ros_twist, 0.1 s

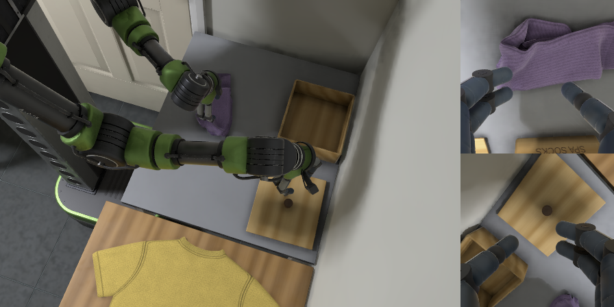R 702 -106 216, 17 0 -99, -68 -73 -12, 38, tips 0 -28 145, 12 27 146, -12 27 147. L 414 97 86, 9 9 -99, 4 99 9, 50, tips 0 34 146, 12 -33 147, -12 -33 147. Base. Camera 644 -493 1225, -11 37 -92, 95 30 1

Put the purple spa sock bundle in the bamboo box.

right_twist: {linear: {x: 0.000, y: 0.000, z: 0.000}, angular: {x: 0.00, y: 0.00, z: 0.00}}
right_gripper: {position: 0.038}
right_thumb: {thumb_x: 0.000, thumb_y: 0.000, thumb_z: 0.000}
right_index: {index_x: 0.000, index_y: 0.000, index_z: 0.000}
right_middle: {middle_x: 0.000, middle_y: 0.000, middle_z: 0.000}
left_twist: {linear: {x: -0.040, y: 0.103, z: 0.026}, angular: {x: -0.31, y: -0.12, z: 0.49}}
left_gripper: {position: 0.050}
left_thumb: {thumb_x: 0.000, thumb_y: 0.000, thumb_z: 0.000}
left_index: {index_x: 0.000, index_y: 0.000, index_z: 0.000}
left_middle: {middle_x: 0.000, middle_y: 0.000, middle_z: 0.000}
cmd_vel: {linear: {x: 0.000, y: 0.000}, angular: {z: 0.00}}
